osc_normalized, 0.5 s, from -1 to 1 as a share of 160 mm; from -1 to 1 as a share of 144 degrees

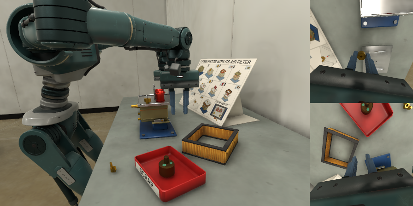R 452 -295 129, -1 1 -100, -100 8 1, 26. L 461 58 107, 0 -1 -100, -96 27 -1, 24. Base. Camera 342 -826 295, 6 97 -25, 100 -8 -5

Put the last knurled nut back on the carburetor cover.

[0.270, -0.388, -0.250, 0.001, 0.002, 0.339, 0.52, -0.352, -0.433, 0.394, 0.000, 0.002, -0.071, 0.75, 0.000, 0.000, 0.000]
